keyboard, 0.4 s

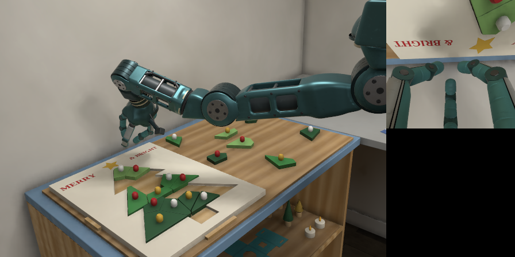R -222 476 1081, -42 85 30, -89 -32 -33, 25, tips 0 -21 152, 18 11 153, -18 10 152. Base. Camera 566, -2 39 92, 100 6 0

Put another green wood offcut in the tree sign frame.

> d3 r1 w40 k16 e32 j18
